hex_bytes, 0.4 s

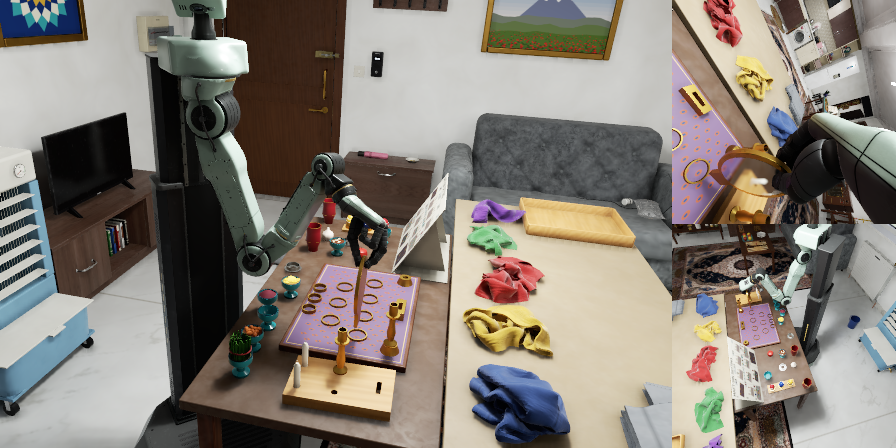R 101 602 1194, -9 88 -47, 98 0 -20, 4, tips 20 43 148, 31 66 150, 8 66 150, -14 52 68. Base. Camera 1642, 2 39 92, 100 -5 0

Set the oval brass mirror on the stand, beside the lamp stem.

B959BA61080C803832FFF800800800800800800800800800800800800800800800
